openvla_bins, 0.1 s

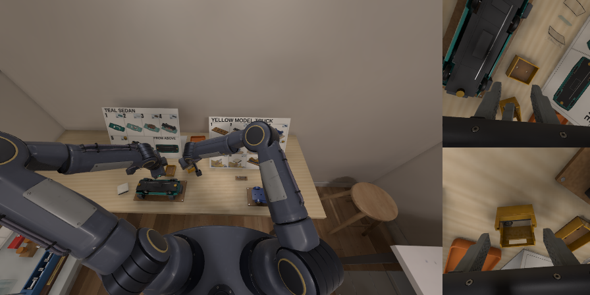R -176 93 861, -22 34 91, -82 45 -36, 74. L -288 106 749, -8 35 93, -38 -88 29, 41. Base. Camera 1583, 0 -62 -78

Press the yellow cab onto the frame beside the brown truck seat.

128 132 133 128 128 128 171 128 128 128 128 128 128 95 128 128 128
